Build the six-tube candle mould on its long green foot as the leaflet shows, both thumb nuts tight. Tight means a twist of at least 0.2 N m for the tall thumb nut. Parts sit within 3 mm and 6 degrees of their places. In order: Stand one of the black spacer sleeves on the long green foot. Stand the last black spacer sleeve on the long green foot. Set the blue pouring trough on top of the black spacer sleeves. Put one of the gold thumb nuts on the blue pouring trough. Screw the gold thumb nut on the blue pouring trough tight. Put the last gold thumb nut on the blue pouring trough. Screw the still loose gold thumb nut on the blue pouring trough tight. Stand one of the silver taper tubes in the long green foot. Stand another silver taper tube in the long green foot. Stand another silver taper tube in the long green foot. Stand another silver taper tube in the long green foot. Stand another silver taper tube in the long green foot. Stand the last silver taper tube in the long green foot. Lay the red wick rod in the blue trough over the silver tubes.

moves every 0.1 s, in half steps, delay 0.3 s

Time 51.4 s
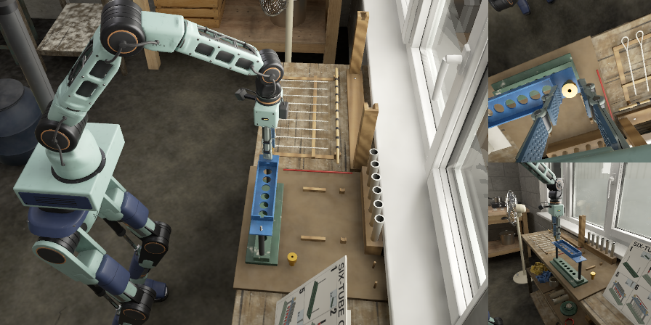C548 R506753490501600500501500600035e428643474

R500500500498392500500
R500500500498392500500
R500500500500392500500
R500502500500392500500e505512464
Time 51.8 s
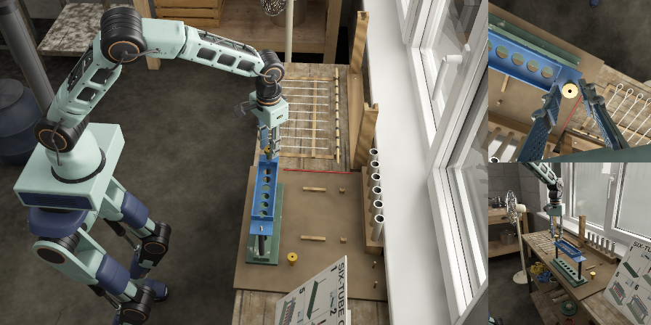C548 R506753490500600500427501569035e429644469

R500502500500392500500
R500500500500392500500
R500500500500392500500
R498500500500392500500
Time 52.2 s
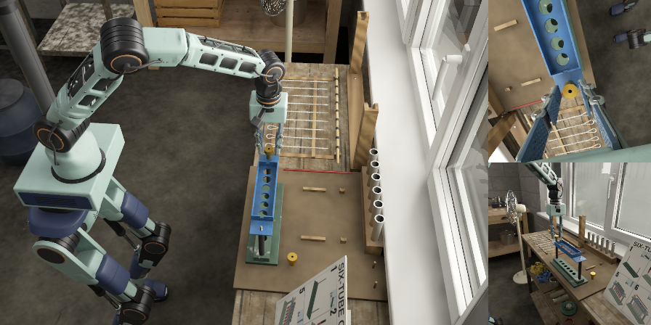C548 R506753490500600500400500494035e431647462

R500500500500394500500
R500500500500392500500
R500500500500400500500
R500500500500438500500
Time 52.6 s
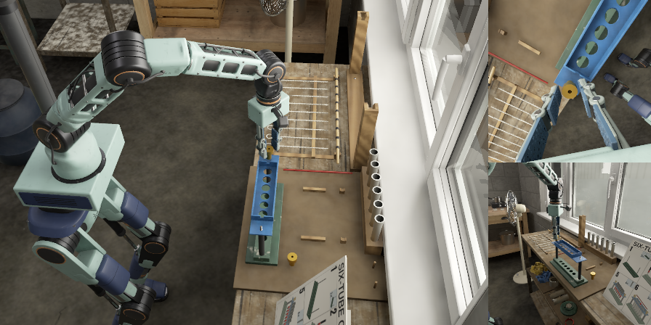C548 R506753490500600500437500423035e432650455

R500500500500478500500
hold
hold
R500502500500502500478
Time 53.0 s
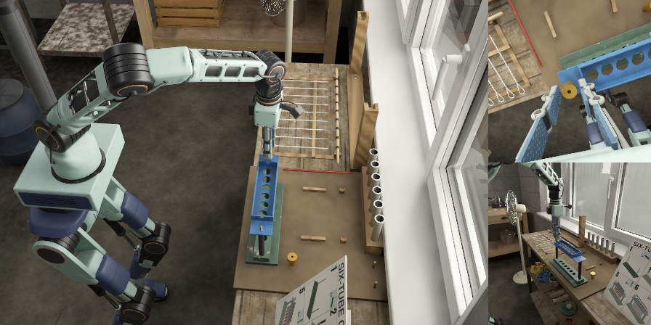C548 R506753490500600500480500402035e433652451

hold
R500500502500500500500
hold
hold
hold
